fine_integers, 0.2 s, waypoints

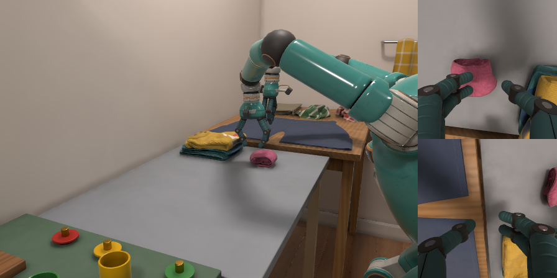R 575 -184 128, 1 0 -100, -10 100 0, 34, tips 0 -27 145, 12 25 147, -12 25 147. L 551 11 80, -7 0 -100, 99 13 -7, 43, tips 0 30 146, 12 -29 147, -12 -30 146. Base. Camera 16 1133 425, 52 -81 -26, -84 -54 -1
57509,-18354,12777,-1521,31273,-27,3446,0,-2657,14528,1152,2511,14661,-1151,2489,14664,55132,1145,7966,-20325,-23258,764,4272,0,3035,14559,1151,-2940,14659,-1152,-2955,14645,0,0,0

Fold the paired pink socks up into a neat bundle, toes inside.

57499,-18338,12792,-1518,31269,-28,3437,0,-2634,14524,1151,2497,14711,-1151,2518,14655,54949,1224,9165,-20544,-23304,463,4298,0,3054,14518,1152,-2973,14666,-1152,-2925,14639,3,3,0
